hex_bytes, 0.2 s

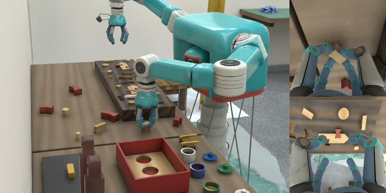R -121 416 1835, 1 100 1, 49 -1 87, 60, tips 0 -36 123, 36 0 123, 0 37 124, -37 0 124. L 20 571 1224, 1 100 0, -82 1 57, 12, tips 0 13 121, 19 0 122, 0 -12 123, -19 0 122. Base. Camera 599, 1 36 93, 100 -3 0

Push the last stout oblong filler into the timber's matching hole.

80080080080080080086C8008008008008008008008008008008008008007FD753800800800FFF800800800800800800800800800800800800800800800
